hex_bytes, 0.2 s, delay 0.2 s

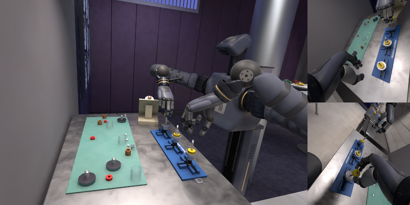R 89 292 857, -1 100 -1, 21 -1 -98, 22, tips 16 28 124, 24 66 125, 6 65 125, -10 40 66, -22 39 59. L 156 233 534, 0 100 0, 91 0 -42, 21, tips 14 -29 125, 23 -65 126, 7 -64 125, -10 -41 65, -22 -39 59. Base. Camera 1281, 2 27 96, 100 -8 0

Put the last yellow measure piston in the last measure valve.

7FB7FA8E2800800800CE17F37D880C80681E7FE80982180380080080080080080087964C8CC7F27FF6B8BD7800800800800800800800800800800800800800800800800800800
